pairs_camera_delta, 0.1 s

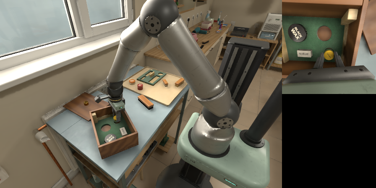R -132 125 796, -5 83 56, -54 -50 68, 32. Base. Camera 625, -1 -80 -60

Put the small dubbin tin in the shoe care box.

position x=+2 y=+3 z=+3 grip=-9 | base forward=+0 left=+0 turn_left=+0.0
